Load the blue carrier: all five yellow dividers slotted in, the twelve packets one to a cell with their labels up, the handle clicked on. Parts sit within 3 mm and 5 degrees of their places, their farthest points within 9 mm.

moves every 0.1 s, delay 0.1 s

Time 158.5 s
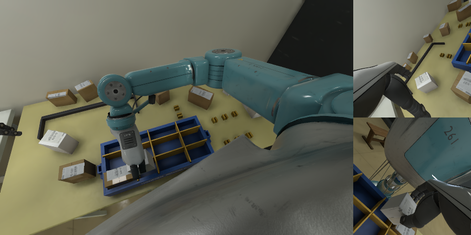C558 R473611277486599495530500405044t515515625i521574625m505574625e534568327 L382599282500600500500500400096t515512623i521394624m504394625e384575191 E469558

R502517498
R500514500
R500510500
R499506500
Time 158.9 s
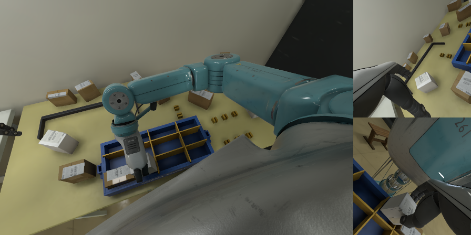C558 R474617277487599496531500405044t515515625i521574625m505574625e534571326 L382599282500600500500500400096t515512623i521394624m504394625e384575191 E469558

R496504501
R493504503
R497506503499500502500e503500501
R503509502498500505500
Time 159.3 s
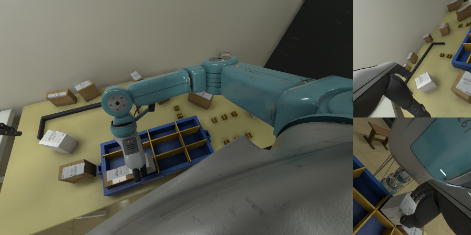C558 R472619277486599495531500405044t515515625i521574625m505574625e534571326 L382599282500600500500500400096t515512623i521394624m504394625e384575191 E469558

R508515501498500508500
R510521501497500509500
R507520501498500507500
R504517501499500504500
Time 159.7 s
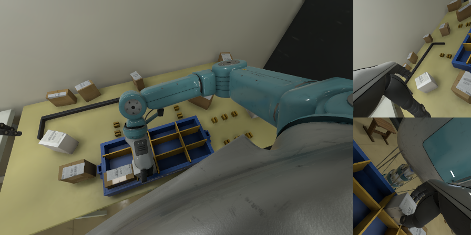C558 R475627278475596492531500405044t515515625i521574625m505574625e542576325 L382599282500600500500500400096t515512623i521394624m504394625e384575191 E469558

R501514501
R500510500
R500505500
hold
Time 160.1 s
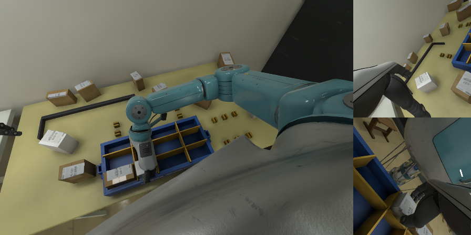C558 R475631278474596492531500405044t515515625i521574625m505574625e544578324 L382599282500600500500500400096t515512623i521394624m504394625e384575191 E469558

hold
R500501500t501506500i500496500m500498500
Rt500501500i500501500m500500501
Rt500499500m500501500
Rt500499500i500502500m500502500
R500501500t500498500i500502500m500503499
R500498500t500497500i500503500m500503500
R500485500t500496500i500506500m500506500
